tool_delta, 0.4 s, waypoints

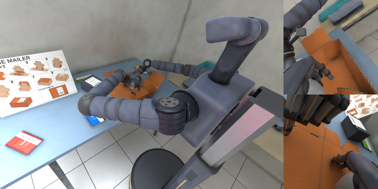R 22 690 894, -3 100 0, -93 -3 -37, 96, tips 15 -15 122, 21 106 124, 3 112 124, -13 107 121, -28 103 103. L 49 638 757, 16 99 4, -71 15 -69, 20, tips 16 -23 121, 16 -72 126, 6 -45 63, -10 -43 56, -22 -41 51. Base. Camera 703, 10 65 75, 99 -15 0

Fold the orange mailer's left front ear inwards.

R503496504503502500490t500514504m501483504r500500500l500501499 L474535431500497501480t501497496i500505492m500500506r500501505l501501504 B500500500
